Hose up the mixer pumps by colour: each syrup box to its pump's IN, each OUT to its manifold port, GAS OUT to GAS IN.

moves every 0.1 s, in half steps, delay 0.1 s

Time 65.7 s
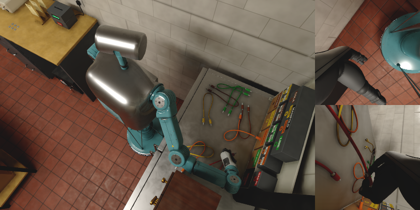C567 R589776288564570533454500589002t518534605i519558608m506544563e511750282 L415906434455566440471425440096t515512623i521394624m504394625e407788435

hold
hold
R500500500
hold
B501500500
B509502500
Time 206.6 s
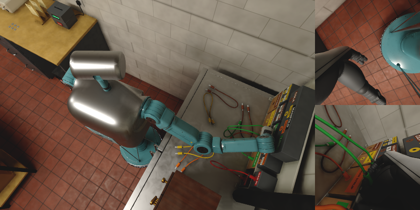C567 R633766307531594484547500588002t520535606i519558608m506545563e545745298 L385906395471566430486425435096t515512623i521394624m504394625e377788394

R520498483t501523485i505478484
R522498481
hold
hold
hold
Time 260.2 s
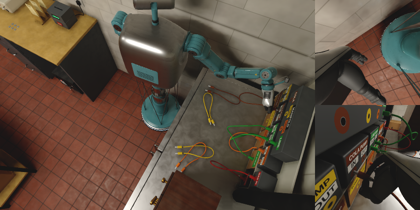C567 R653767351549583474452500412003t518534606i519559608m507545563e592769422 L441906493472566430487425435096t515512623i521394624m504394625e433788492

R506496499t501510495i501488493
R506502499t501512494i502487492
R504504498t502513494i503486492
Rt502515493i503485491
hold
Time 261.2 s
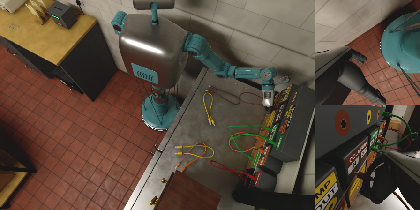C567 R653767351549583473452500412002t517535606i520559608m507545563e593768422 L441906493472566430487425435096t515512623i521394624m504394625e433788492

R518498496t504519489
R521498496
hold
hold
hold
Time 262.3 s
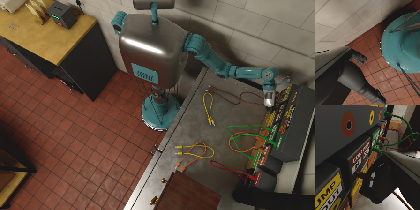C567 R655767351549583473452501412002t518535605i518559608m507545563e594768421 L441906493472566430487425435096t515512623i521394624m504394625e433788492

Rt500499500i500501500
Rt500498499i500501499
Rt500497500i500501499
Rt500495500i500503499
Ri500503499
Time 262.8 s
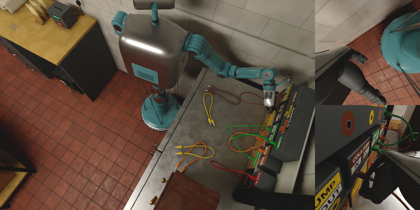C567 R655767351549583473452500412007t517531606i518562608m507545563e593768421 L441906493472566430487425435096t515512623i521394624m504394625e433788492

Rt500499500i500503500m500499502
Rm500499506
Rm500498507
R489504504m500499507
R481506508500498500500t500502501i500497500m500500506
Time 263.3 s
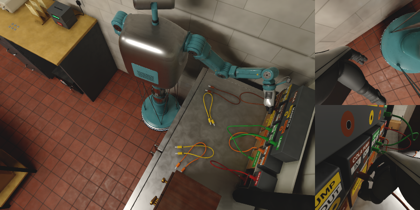C567 R655767351549583473452500412010t517529606i518565608m507543568e593768421 L441906493472566430487425435096t515512623i521394624m504394625e433788492

R485504506t500504501i500495500
Ri500495500
Rt500503500i500495500
Rt500502500i501495500
Rt500502500i501495500
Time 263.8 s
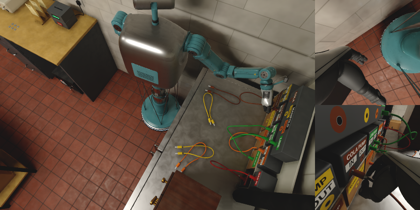C567 R652767352549583474453500412003t517534607i518559608m507543574e592769423 L441906493472566430487425435096t515512623i521394624m504394625e433788492

Rt500502500i501495500
Rt500498499i500499499
Rt501504497i501495497m500500499
R500500500t502511494i502489493m500500497
Rt502515492i503486491
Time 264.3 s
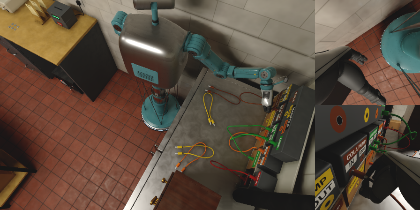C567 R652767352549583474453500412000t517534606i519555608m507543574e592769423 L441906493472566430487425435096t515512623i521394624m504394625e433788492

R504498498t501512494i502488493m500500497
R508496496t501508497i502492496m500500497
R512496494t501506498i501494497m500500497
R522494491t501508497i501492496m500500497
R527494491t500509496i500490495m500500497
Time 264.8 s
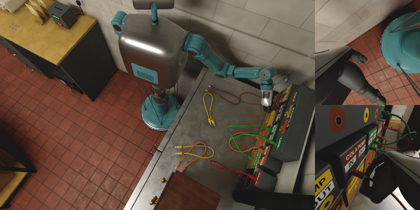C567 R652767352549583474452501412000t518536606i521554607m507543569e592769422 L441906493472566430487425435096t515512623i521394624m504394625e433788492

R528496489t501511494i501489494m500500497
R524498491t501512493i501487493m500500497
R526498492t502514492i501487492m500500497
Rm500501498
R525500494
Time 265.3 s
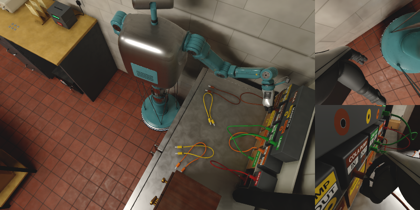C567 R654767351549583474452501413000t517536605i519554607m507544564e593768422 L440906493472566430487425435096t515512623i521394624m504394625e433788492

Rt502513493i503487493m500501499
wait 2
R512500497500498500500t502511494i502489494m500500501
R503500500500500500500t501503499i501498498m500499505
R500502500t500494501i499509501m499501507
R500498500t500491502i498513501m499499509
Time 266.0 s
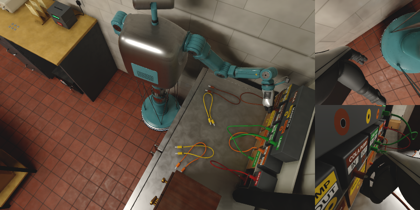C567 R653767351549583473451501413000t518536605i520555607m507544566e593768423 L441906493472566430487425435096t515512623i521394624m504394625e433788492

R492488504t500489503i498513502m500499507e499500494
R484478508t500494500i499507500m500500502e499500494
R480466510i499502500m500500502
R483462510t500500499i500499500
R488474506i500499500
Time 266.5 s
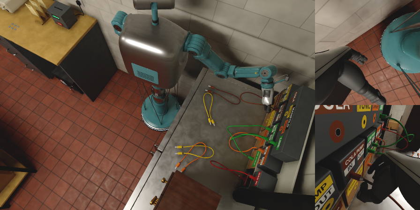C567 R651763353549583473452501412015t518526607i517568608m506544573e593768422 L441906493472566430487425435096t515512623i521394624m504394625e434788492

R496490502
hold
hold
B500501500
B500510500
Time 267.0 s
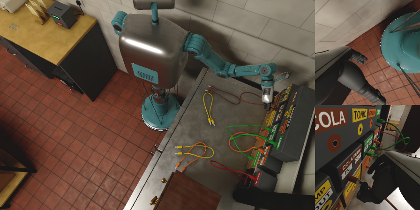C567 R649759353549583474452501412015t518526607i517568608m506543574e594767422 L441906493472566430487425435096t515512623i521394624m504394625e433788492

B499525500
B499539500
B499546500
B499543500
B499532500
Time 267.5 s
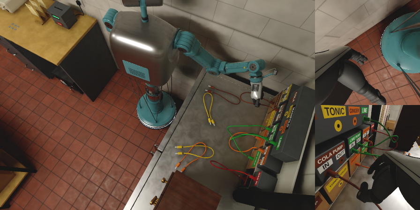C567 R630758362549583473452501413015t518526607i517568608m506543574e576767430 L422906501472566430487425435096t515512623i521394624m504394625e415788500

B500515500
hold
hold
hold
hold
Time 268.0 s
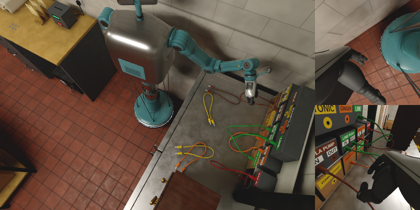C567 R628760363549583474452501412015t518526607i517568608m506543574e572767431 L420906502472566430487425435096t515512623i521394624m504394625e412788501

hold
hold
hold
R467502500500506500500t499496500i499505500
R431506498500514500500t498490501i499510500
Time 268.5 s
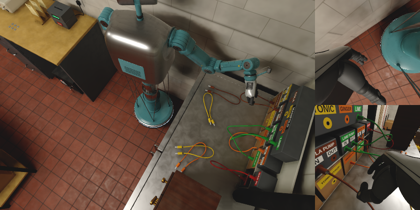C567 R626759363549583473450501413016t517525607i517569608m506543574e571768432 L420906502472566430487425435096t515512623i521394624m504394625e412788501

R414516490498522499500t497486507i498515507
R414526480498528499500t498485513i499513514
R419536474498534499500t499488513e466526505
R425542470497534500500t499493508i500505507e467524500
R430548467497534500500t498498503e470520503
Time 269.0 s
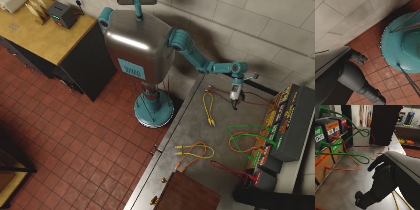C567 R603767357541582460430500429044t515506621i515586622m506543574e563776434 L420906502472566430487425435096t515512623i521394624m504394625e412788501

R435554463498534499500t499500501e476516502
R441560463498534499500t501500500e477514500
R446566462499534502500e478512499
R455570463499528502500t500499500e480512497
R461572468500520500500t499500500
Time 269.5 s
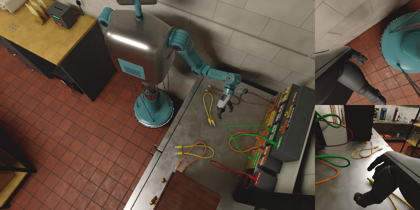C567 R587783347528581449412500452045t515505622i515588623m506543574e556779434 L420906502472566430487425435096t515512623i521394624m504394625e412788501

R472564474
R483554482
R492534491
hold
hold
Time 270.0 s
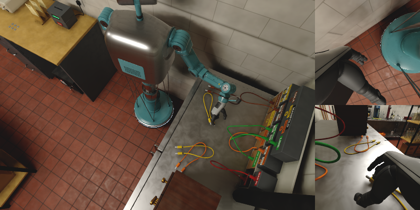C567 R583795343526581447410500456045t514506622i515588623m506543574e552782435 L419906502472566430487425435096t515512623i521394624m504394625e412788501

hold
hold
R497518498
R492536497498502499500
R494538498
R499530502
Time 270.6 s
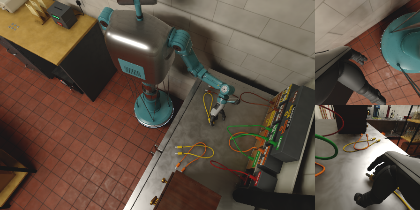C567 R582800342526581447410500457045t514506622i515588623m506543574e550783435 L419906502472566430487425435096t515512623i521394624m504394625e412788501

R512518504
R524506508
R536504512499498502500t499499500
R539504515497496500500
R535504517496494499500t498498500
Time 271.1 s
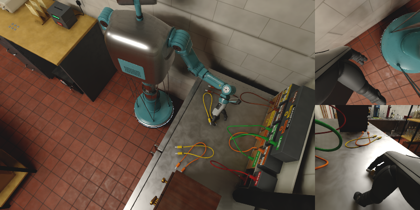C567 R588802345527580446410500456044t516507622i515588623m506543574e553782436 L419906502472566430487425435096t515512623i521394624m504394625e412788501

R528504519496494499500
R510504523497494498500t497497499
R491504526497494498500e472512521
R471502528496496499500t496498499e457516527
R461502528496496499500t495499499i499500499
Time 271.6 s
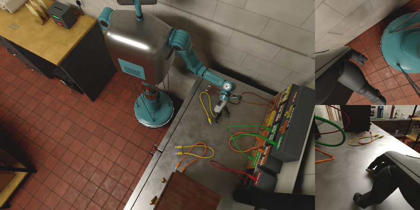C567 R589802350531577444413500452047t515504621i516588623m506543574e548784442 L419906502472566430487425435096t515512623i521394624m504394625e412788501

R471502518t495500499
Rt496502499
Rt497504499
Rt497506499
Rt500505499i500498497
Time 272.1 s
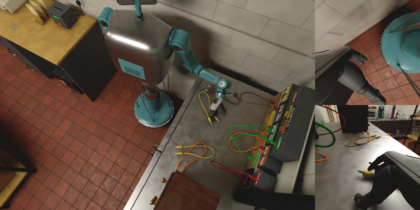C567 R585802353532576444413500450045t513506620i515588622m506543574e544785445 L419906502472566430487425435096t515512623i521394624m504394625e412788501

R499506502t501504499i500497500
R499510504497502500500t502507498i501492500m500500498
R502510501498504499500t502517497i502483499m500500497
R504512498t502527494i502471494m500500497
R505512496502502501500t504534489i504463487m500500497
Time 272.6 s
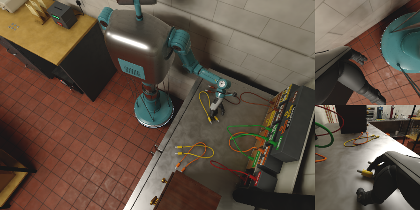C567 R585803353531575442412500452018t516524616i517571619m506543572e544785445 L419906502472566430487425435096t515512623i521394624m504394625e412788501

R505512496502502501500t503522492i503476491m500500497
R504508495t498487502i498506499m500500503
R501508496501502498500t499508491i499491490
R499510494500504500500t498505489i499496488
R498510496t499508489i501494489
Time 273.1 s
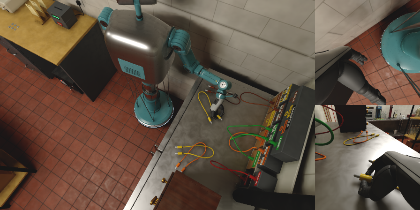C567 R586805352530576442411500454003t518533609i518559610m506543572e545784444 L419906502472566430487425435096t515512623i521394624m504394625e412788501

R496508499t499502491i500501491m500500502
R493504500t500501493i500502494m500501503
R493504500t499495496i498508496m500501504
R495504496t499494499i498506499m500501504
R495504496t499492502i498506503m500500504
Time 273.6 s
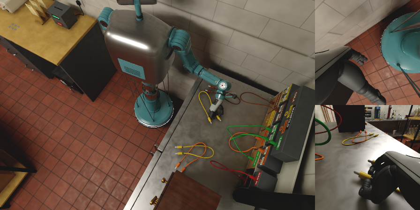C567 R584806352529576442411499455010t517530601i518566602m506544573e544785444 L419906502472566430487425435096t515512623i521394624m504394625e412788501

R494502495t501498504i499502505m500500502
R494502495t501500504i499500505m500500501
R495502496i500498503
R498506496t500501501i500499500m499500500
R498508496t501507498i501493497m500500498
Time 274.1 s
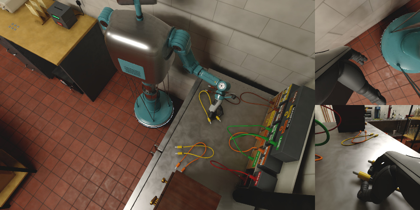C567 R583806351529576442411499455013t517528606i517567607m506543573e544785444 L419906502472566430487425435096t515512623i521394624m504394625e412788501

Rt500509498i501492497m500500497
Rt500508498m500500497
Rt499496502i499504502m500500503
Rt499493502i499506503
Rt499493502i499506503m500500505
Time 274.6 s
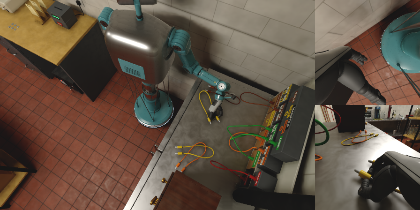C567 R583806351529576441411499454008t518530605i518564606m506543572e544785444 L419906502472566430487425435096t515512623i521394624m504394625e412788501

Rt498494502i499505502
Ri499504502m500501504
hold
hold
Rm499501503
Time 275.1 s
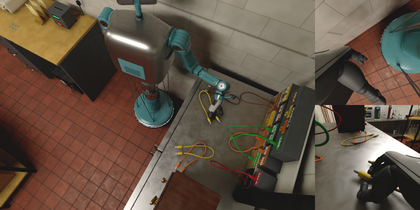C567 R583806351529575441411499455014t518526607i517567608m507543574e544785444 L419906502472566430487425435096t515512623i521394624m504394625e412788501

Rt499499501i500501501
hold
Rt499500501i500500501
hold
hold
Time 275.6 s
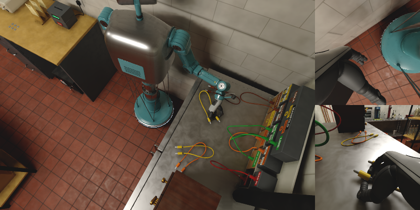C567 R583805351529575441411499455014t518526607i517568608m506543575e544785444 L419906502472566430487425435096t515512623i521394624m504394625e412788501

Ri499499500
Rt498501500
Rm501501502
Ri500499500
Ri500498500
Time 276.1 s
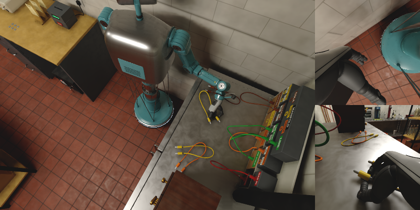C567 R583805351529575441411499455014t517527607i517567608m507544575e544785444 L419906502472566430487425435096t515512623i521394624m504394625e412788501

Rt499501499m500501501
hold
Rt499501499
Rm499500501
Rt499501500
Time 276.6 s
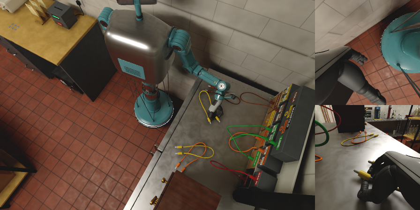C567 R583806351529576441411499455012t517528606i517566608m507544574e544785444 L419906502472566430487425435096t515512623i521394624m504394625e412788501

hold
Ri499500499
Rm500500502
hold
hold
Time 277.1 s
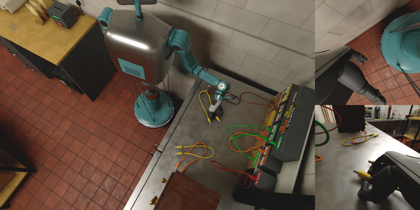C567 R583806351529576441411499454011t517529606i517566607m506544574e544785444 L419906502472566430487425435096t515512623i521394624m504394625e412788501

hold
Rt499499501i500500501
hold
hold
Ri500501500
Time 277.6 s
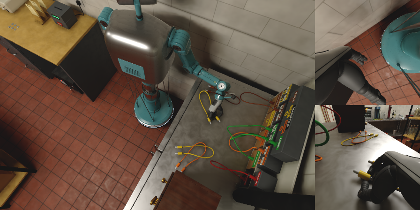C567 R583806351529576441411499455011t517529606i518565608m506543574e544785444 L419906502472566430487425435096t515512623i521394624m504394625e412788501

Rm500500501
hold
Rt500498501
hold
hold
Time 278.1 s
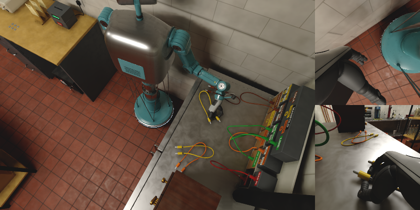C567 R583806351530576442411500454012t517528606i518566607m506543574e544785444 L419906502472566430487425435096t515512623i521394624m504394625e412788501

hold
hold
hold
Ri499501501
hold
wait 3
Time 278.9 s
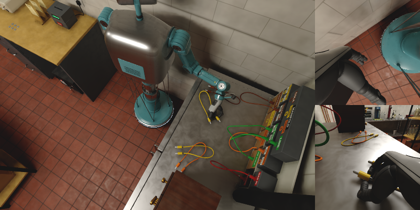C567 R583806351529576441411499454012t517527606i517566608m506543574e544785444 L419906502472566430487425435096t515512623i521394624m504394625e412788501

Rt499499500
hold
Rm500501502
hold
Rt499500500
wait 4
